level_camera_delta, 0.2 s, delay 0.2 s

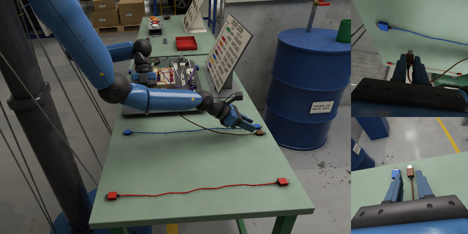R 266 584 781, 83 55 5, 6 0 -100, 32. L -138 511 844, 3 82 -57, 100 0 6, 18. Base. Camera 634, -2 56 83, 100 4 0

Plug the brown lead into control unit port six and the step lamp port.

R529527501501500503500 L501500500500500500482 B500500500
